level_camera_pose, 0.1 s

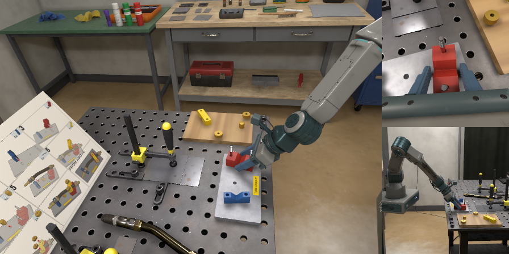R 113 594 563, -61 75 26, 39 -1 92, 52. Base. Camera 626, -5 62 78, 100 8 0
R528648391439575526539499592052 B500500500

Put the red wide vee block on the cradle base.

hold
